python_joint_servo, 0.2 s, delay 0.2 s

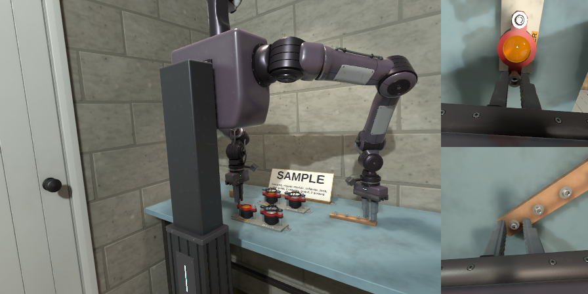R joints 75 49 -123 78 -45 -1 -29, 450 -349 33, 0 1 -100, 50 87 0, 24. L joints 61 36 -112 119 -65 -39 80, 238 110 85, 0 0 -100, -100 -1 0, 16. Torso joints 884. Base. Camera -600 -560 439, 74 67 -11, 66 -75 -7
right.servo_j([1.312, 0.863, -2.146, 1.367, -0.780, -0.019, -0.506])
right.gripper.move(0.024)
left.servo_j([1.071, 0.628, -1.953, 2.085, -1.139, -0.683, 1.389])
left.gripper.move(0.016)
torso.move(0.884)
base.move(0.000, 0.000, 0.000)

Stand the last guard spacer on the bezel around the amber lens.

right.servo_j([1.306, 0.859, -2.146, 1.361, -0.774, -0.020, -0.506])
left.servo_j([1.049, 0.624, -1.965, 2.049, -1.096, -0.695, 1.345])
left.gripper.move(0.013)
